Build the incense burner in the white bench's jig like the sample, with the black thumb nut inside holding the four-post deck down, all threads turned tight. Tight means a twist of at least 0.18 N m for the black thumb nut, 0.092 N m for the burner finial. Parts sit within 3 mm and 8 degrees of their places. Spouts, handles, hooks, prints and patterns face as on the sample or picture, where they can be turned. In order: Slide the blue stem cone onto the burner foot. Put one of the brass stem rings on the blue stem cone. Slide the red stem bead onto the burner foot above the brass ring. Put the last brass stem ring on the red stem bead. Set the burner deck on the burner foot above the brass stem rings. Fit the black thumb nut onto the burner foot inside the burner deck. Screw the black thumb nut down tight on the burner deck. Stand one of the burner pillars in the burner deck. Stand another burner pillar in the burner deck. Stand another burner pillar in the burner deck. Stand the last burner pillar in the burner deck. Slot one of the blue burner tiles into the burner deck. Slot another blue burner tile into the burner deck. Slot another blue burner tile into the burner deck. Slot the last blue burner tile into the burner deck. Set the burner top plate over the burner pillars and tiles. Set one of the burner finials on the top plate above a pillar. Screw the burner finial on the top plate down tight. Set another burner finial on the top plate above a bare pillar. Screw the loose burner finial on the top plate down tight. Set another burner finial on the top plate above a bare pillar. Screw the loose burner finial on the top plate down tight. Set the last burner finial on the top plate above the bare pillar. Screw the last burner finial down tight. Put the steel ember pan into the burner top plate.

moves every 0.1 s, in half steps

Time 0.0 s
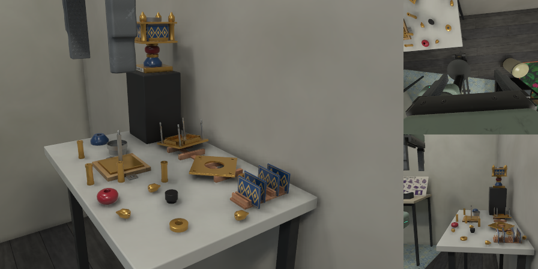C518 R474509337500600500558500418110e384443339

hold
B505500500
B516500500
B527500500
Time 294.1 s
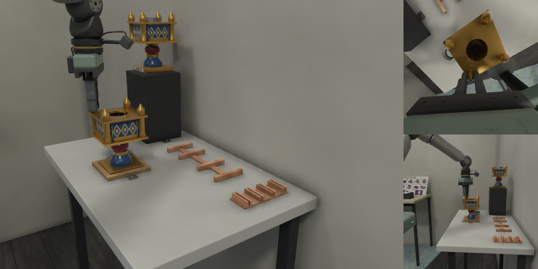C518 R435551449500600500503500400016e392452382

R500500500500608500500
R500500500500606500500
R500500500500606500500
R500500500500608500500
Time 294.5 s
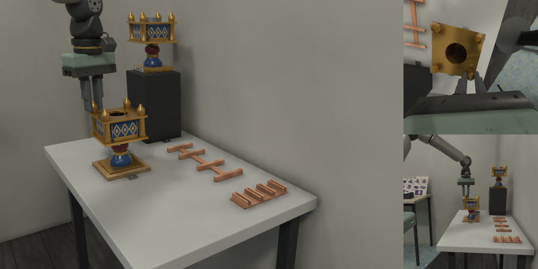C518 R435551449500600500430500429016e388452383

R500500500500608500500
R500500500500606500500
R500500500500606500500
R500500500500608500500
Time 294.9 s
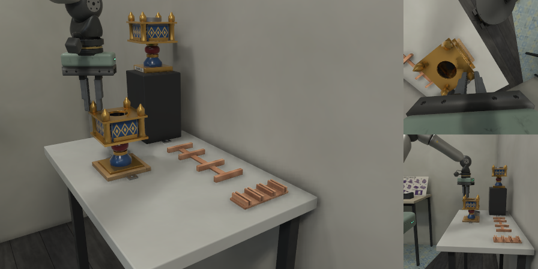C518 R435551449500600500400500502016e385453386

R500500500500590500500e479506516
R500500500500548500500
hold
hold
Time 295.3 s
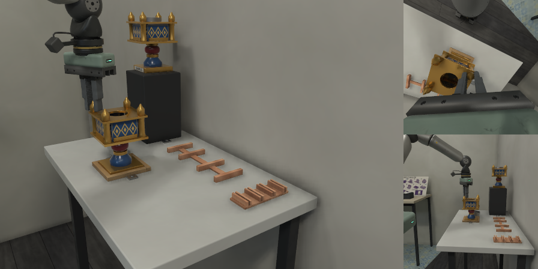C518 R435551449500600500410500543016e382453388

R500500500500500500510
R500500500500500500509
R500500500500496500500
R500500500500462500500
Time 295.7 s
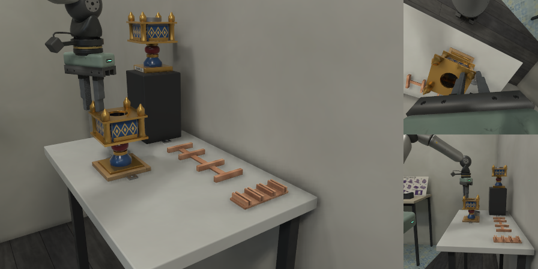C518 R435551450500600500409500542025e382453387

R500500500500422500500
R500500500500400500500
R500500500500394500500
R500500500500392500500
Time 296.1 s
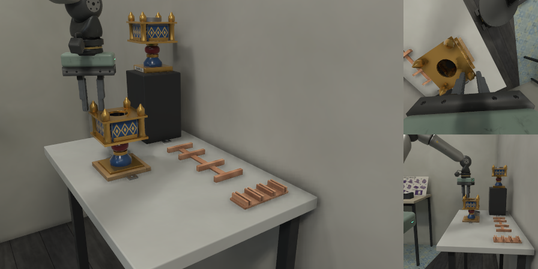C518 R435551450500600500403500475025e386452385

R500500500500392500500
R500500500500392500500
R500500500500394500500
R500498500500394500500
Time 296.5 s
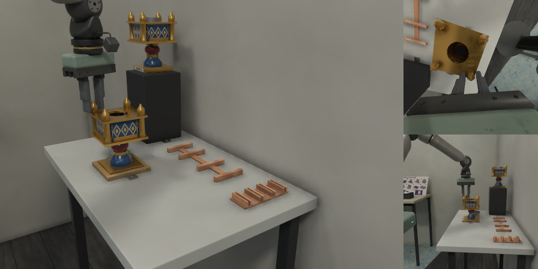C518 R435551450500600500452500412025e389452383

R500498500500392500500
R500500500500392500500
R501502498500394500500
R500500500500394500500
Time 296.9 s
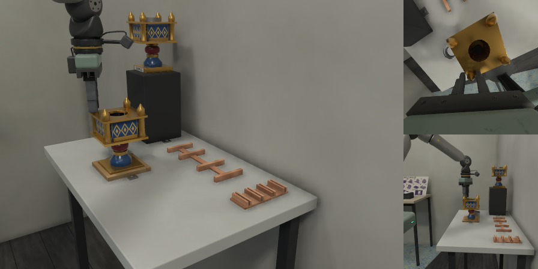C518 R435551449500600500531500405025e393451381

R500500500500392500500
R500500500500392500500
R500500500500394500500
R500500500500394500500
